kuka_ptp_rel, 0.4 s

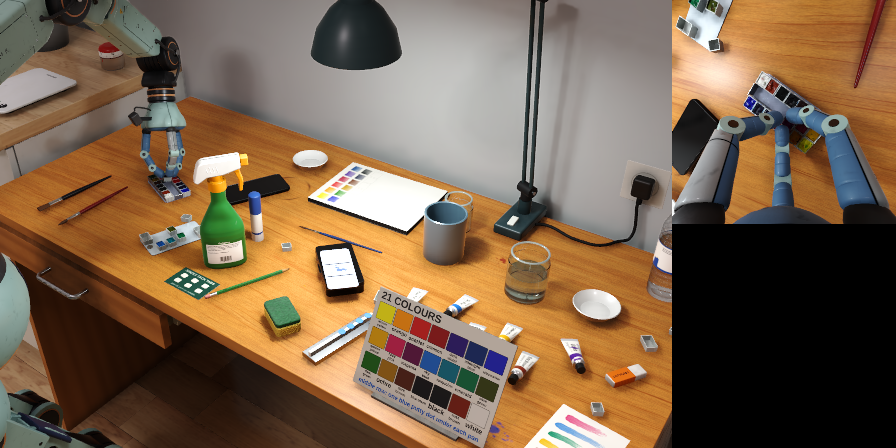R joints -11 60 66 -15 71 -49, 508 50 785, -35 -29 -89, 30 87 -40, 9, tips 0 -10 144, 13 4 145, -13 5 146. Torso joints 271. Base. Camera -486 -1078 1615, 68 47 -56, 56 -83 -1

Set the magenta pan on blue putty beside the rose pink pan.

PTP_REL {A1 -2.39, A2 -4.28, A3 10.12, A4 -7.32, A5 -11.09, A6 11.07}
GRIP(0.0)
